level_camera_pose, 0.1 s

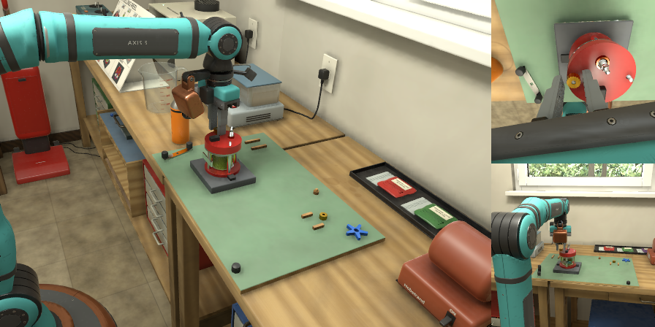R -44 489 973, 0 100 0, 63 0 -77, 26. Camera 621, 3 52 85, 100 -6 0
R489622493500600500563500423026

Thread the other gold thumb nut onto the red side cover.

R489620493500600500563500423026
